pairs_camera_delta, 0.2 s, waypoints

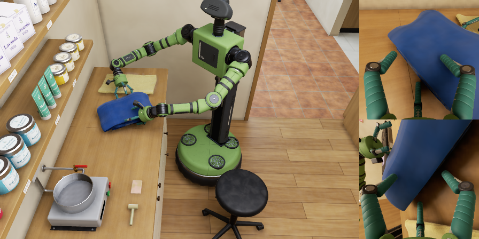R -336 -139 1842, 35 92 -18, -90 38 22, 100. L -279 -11 1694, -81 17 56, -1 -96 28, 99. Camera 2153, 1 -71 -71

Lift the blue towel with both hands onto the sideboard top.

R: position x=+3 y=+5 z=+0 rotation rx=+0.7 ry=-0.2 rz=+0.2 grip=+1 | L: position x=-3 y=-8 z=+1 rotation rx=+1.7 ry=-0.3 rz=+0.5 grip=-2
